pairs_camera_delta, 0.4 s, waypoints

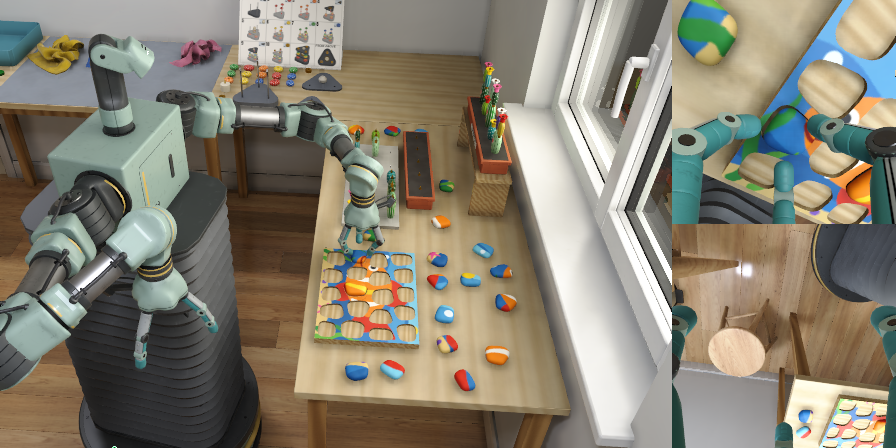R -311 196 1208, -2 78 63, 40 -57 72, 142, tips 0 -82 147, 71 41 147, -71 41 147. L 63 60 1724, -2 78 63, 87 32 -37, 44, tips 0 30 146, 26 -15 146, -26 -15 146. Base. Camera 1181, 2 -78 -63

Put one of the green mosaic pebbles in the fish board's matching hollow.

R: position x=+0 y=+0 z=+0 | L: position x=+28 y=-51 z=+46 rotation rx=+1.9 ry=-31.4 rz=-26.0 grip=+1 thumb thumb_x=+0 thumb_y=+0 thumb_z=+0 index index_x=+0 index_y=+0 index_z=+0 middle middle_x=+0 middle_y=+0 middle_z=+0
